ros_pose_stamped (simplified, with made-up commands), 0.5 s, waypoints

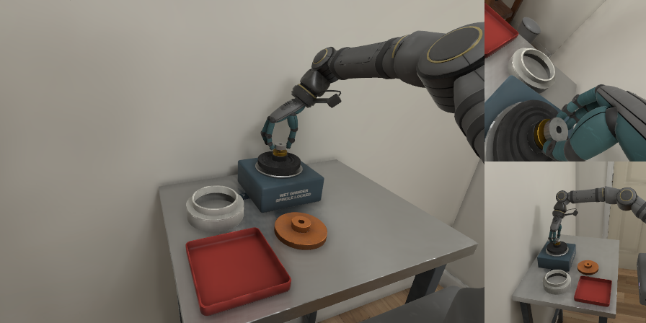R 596 -49 135, 2 -1 -100, 24 97 0, 29, tips 14 18 105, 19 60 106, 3 59 105. Base. Camera 25 270 374, 85 -33 -41, -35 -94 2
pose: {position: {x: 0.5957, y: -0.0486, z: 0.1350}, orientation: {x: 0.123, y: 0.992, z: -0.004, w: 0.013}}
gripper: {position: 0.0292}
thumb: {thumb_x: 0.0140, thumb_y: 0.0178, thumb_z: 0.1048}
index: {index_x: 0.0186, index_y: 0.0601, index_z: 0.1058}
middle: {middle_x: 0.0027, middle_y: 0.0592, middle_z: 0.1052}
base: {forward: 0.0000, left: 0.0000, turn_left: 0.000}

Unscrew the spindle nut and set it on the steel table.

pose: {position: {x: 0.5930, y: -0.0492, z: 0.1332}, orientation: {x: 0.653, y: 0.758, z: -0.003, w: -0.001}}
gripper: {position: 0.0358}
thumb: {thumb_x: 0.0137, thumb_y: 0.0149, thumb_z: 0.1047}
index: {index_x: 0.0185, index_y: 0.0620, index_z: 0.1058}
middle: {middle_x: 0.0036, middle_y: 0.0629, middle_z: 0.1052}
base: {forward: -0.0002, left: 0.0001, turn_left: 0.000}
